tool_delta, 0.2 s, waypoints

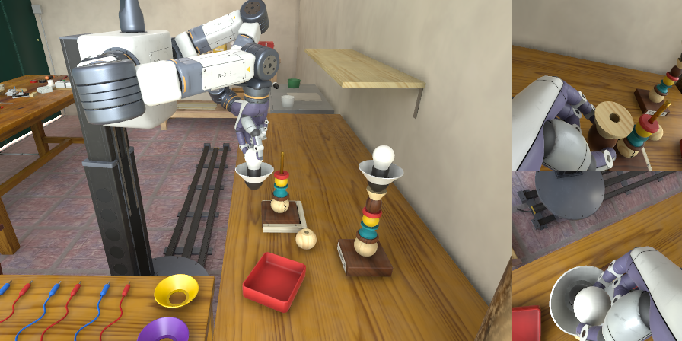R -1 330 738, 25 86 -44, -41 51 76, 25, tips 15 19 124, 15 73 126, 7 45 63, -10 42 56, -22 41 52. L 4 363 1000, 14 57 -81, -99 0 -17, 17, tips 16 -24 124, 16 -68 125, 7 -45 63, -10 -43 56, -22 -41 51. Base. Camera 588, 0 45 89, 100 -1 0

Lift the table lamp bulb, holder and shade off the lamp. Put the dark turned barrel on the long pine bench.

R509506520499510517485t501514497i502485497m500500500r500500500l501500500 L449503524500500500485t501486497i501513496m500500500r500500500l501501501
